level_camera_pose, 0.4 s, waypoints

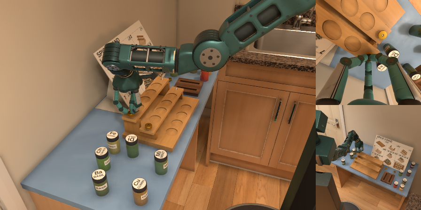R -112 550 767, 0 100 0, -28 0 -96, 9, tips 0 -11 153, 11 6 151, -14 8 153. Base. Camera 680, -2 57 82, 100 3 0
R472638442500600500472500404009t500500500i500500500m500500500 B500500500

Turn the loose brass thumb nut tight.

R472637441500600500540500409012t500496499i501501501
